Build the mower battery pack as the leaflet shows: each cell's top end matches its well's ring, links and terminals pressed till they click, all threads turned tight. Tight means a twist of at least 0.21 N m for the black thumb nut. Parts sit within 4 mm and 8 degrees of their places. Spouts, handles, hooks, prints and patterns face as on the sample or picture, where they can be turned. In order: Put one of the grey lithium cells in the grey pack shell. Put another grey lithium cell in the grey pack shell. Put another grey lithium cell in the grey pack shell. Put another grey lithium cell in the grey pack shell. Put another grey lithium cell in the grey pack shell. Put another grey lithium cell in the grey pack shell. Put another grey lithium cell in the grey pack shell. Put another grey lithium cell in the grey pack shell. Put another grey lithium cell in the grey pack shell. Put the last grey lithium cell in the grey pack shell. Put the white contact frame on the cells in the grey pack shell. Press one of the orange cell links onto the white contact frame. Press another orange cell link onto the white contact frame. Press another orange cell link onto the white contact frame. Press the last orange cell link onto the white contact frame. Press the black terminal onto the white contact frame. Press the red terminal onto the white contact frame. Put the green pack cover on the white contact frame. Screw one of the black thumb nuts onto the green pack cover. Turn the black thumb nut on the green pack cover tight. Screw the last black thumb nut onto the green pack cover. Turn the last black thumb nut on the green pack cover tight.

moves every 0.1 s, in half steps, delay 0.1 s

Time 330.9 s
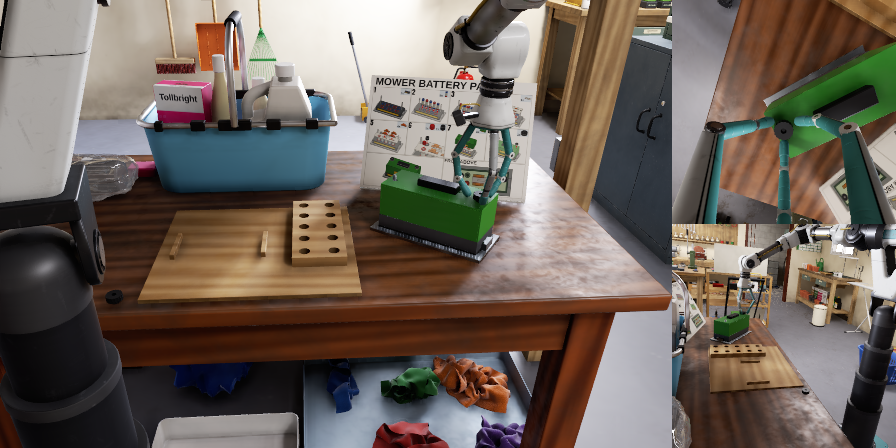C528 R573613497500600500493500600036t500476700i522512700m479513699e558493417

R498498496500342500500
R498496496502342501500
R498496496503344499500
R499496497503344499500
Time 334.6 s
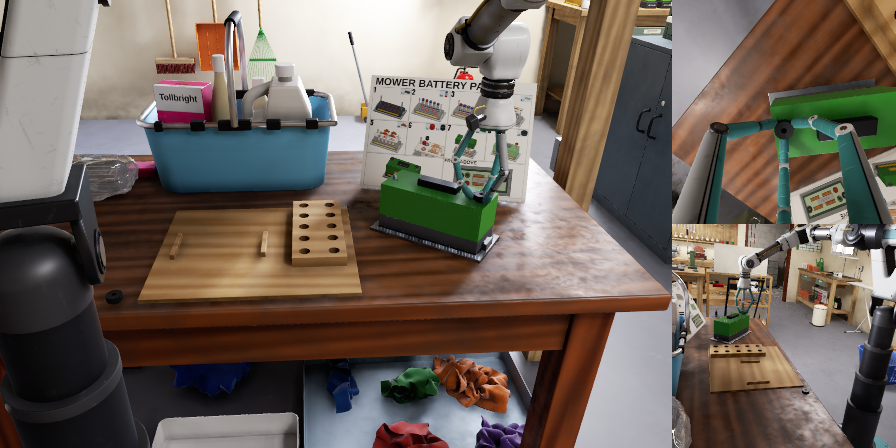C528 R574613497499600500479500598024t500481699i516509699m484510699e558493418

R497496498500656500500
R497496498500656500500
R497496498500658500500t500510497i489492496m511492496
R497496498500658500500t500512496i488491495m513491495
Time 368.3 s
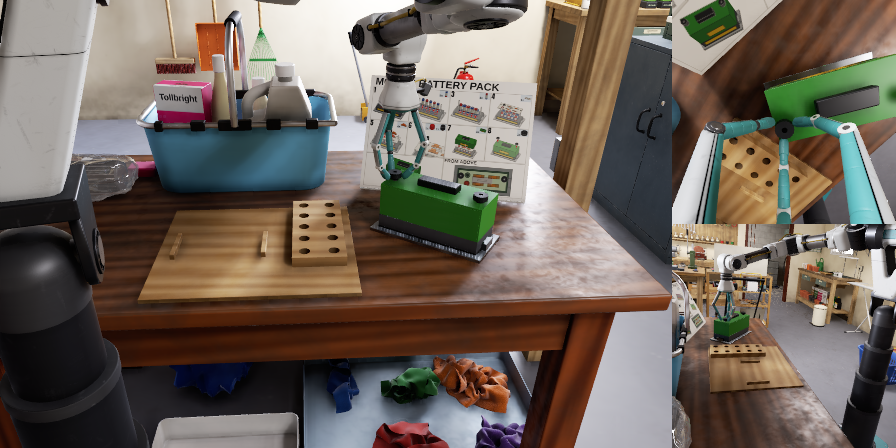C528 R533612524500600499517500401030t500478699i518511700m482510699e546510437

R498498496500592500500t500503501i500501500m503498501
R498498496500622500500t500503501i500501500m499500501
R498498496500644500500t500501499i495498498m502499499
R499498497498654499500t500505497i488492496m509495496
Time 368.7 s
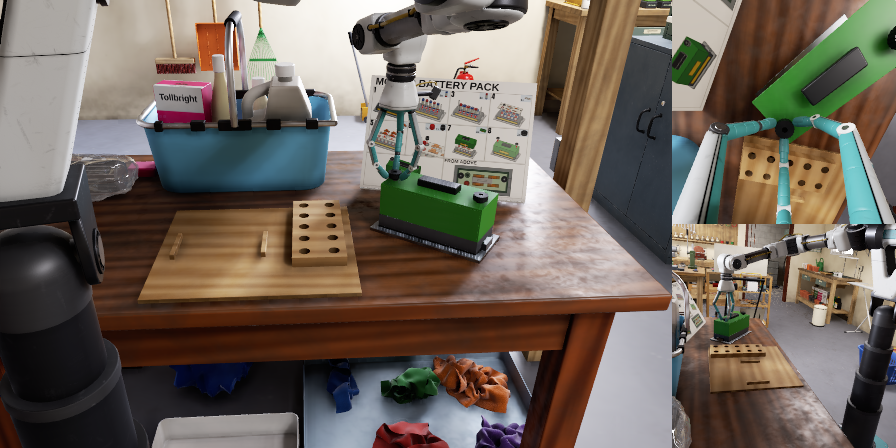C528 R532612524499600500467500406028t500481700i519511700m483510700e546511437

R499496497498656499500t500511496i482490494m515491494e496502502
R499496497498658499500t500509497i486493496m511494496
R498494496498658499500m510494497
R498494496498658499500i487494496
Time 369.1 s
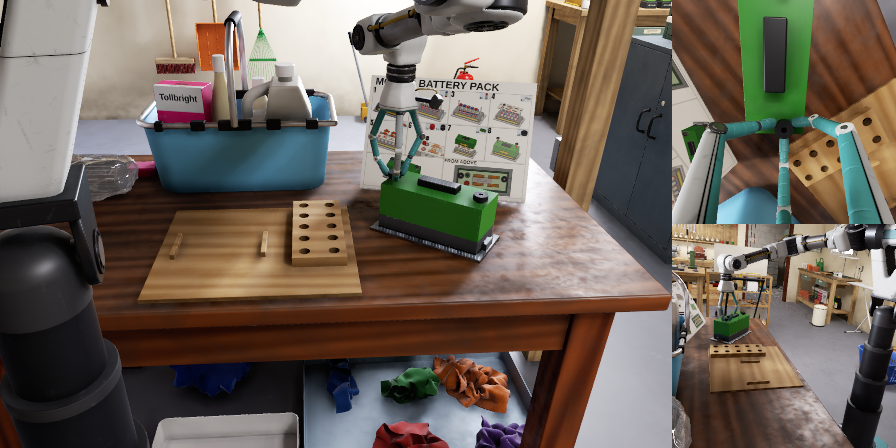C528 R533613524499600500407499464025t500480699i518509699m485509699e546511437

R498496496498658499500
R498496496498658499500
R498496496501658498500e498500503
R498496496501658498500
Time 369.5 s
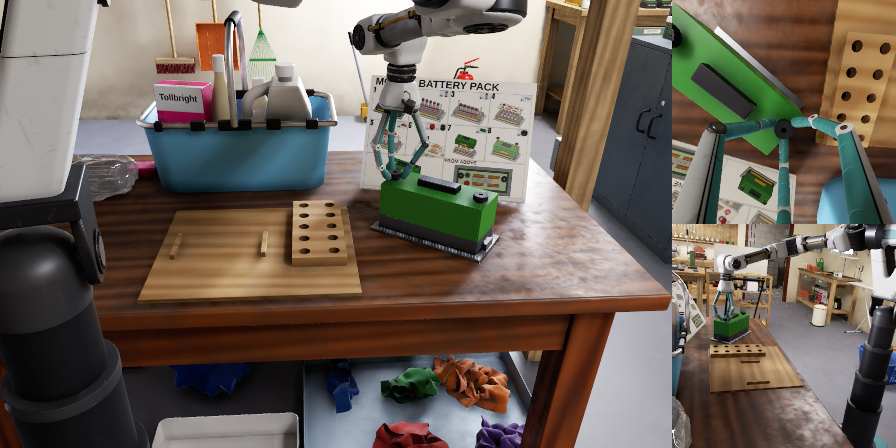C528 R533613524499600500413500549025t500480699i517509699m484509699e546512437

R496496495500658500500t500511497i485492495m513492495
R496496495500658500500t500509498i487493496m511493496
R498496496500658500500i488494496m510493496
R498496496498656499500t500510497i487494495m512492495
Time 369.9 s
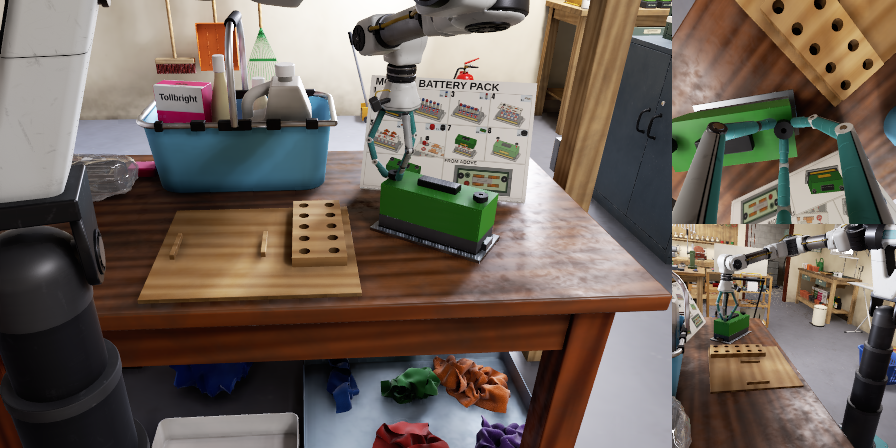C528 R533613524500600500481500598025t500481699i517508699m484509699e547511436

R497496498498656499500t500511497i485492495m514491495
R497496498500658500500t500508498i488494496m511492496e495506504
R497496498500658500500t500509497i487493495m513491495
R497496498500658500500t500511497i485492495m514490495
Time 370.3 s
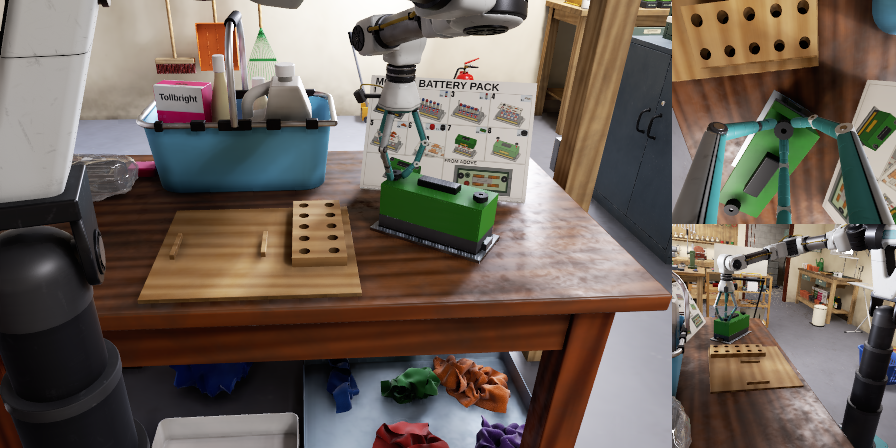C528 R533613524500600500563500578025t500481699i517508699m484509699e546512437

R497496498500658500500t500512496i483491494m516489494
R497496498500658500500e496502507
R497496498500658500500
R497494498500652500500
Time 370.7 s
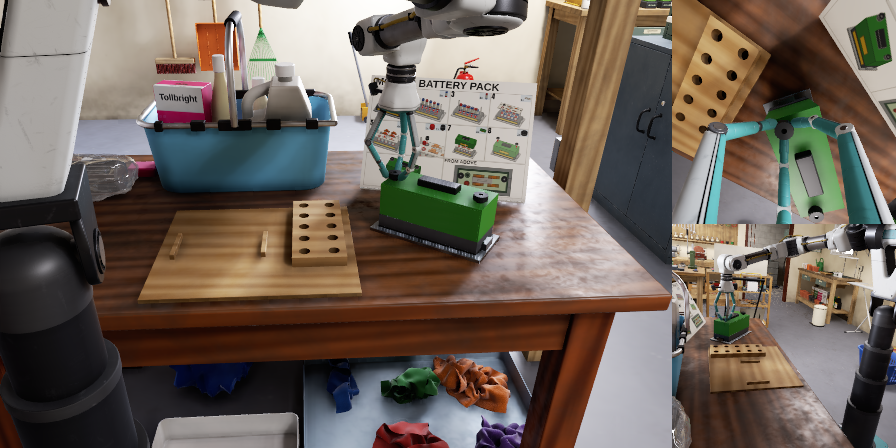C528 R533613524500600500600500502024t500482698i517509699m484510699e546512436

R497494498500630500500
R498494496500602500500
R497496498500572500500
R497496498500552500500
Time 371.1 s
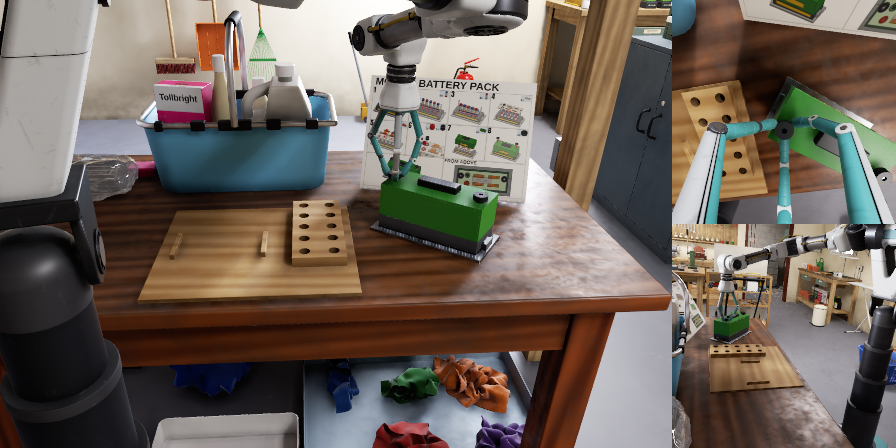C528 R533613524499600500578500437024t500482698i517509699m484510699e546512436

R497496498500532500500
hold
hold
hold
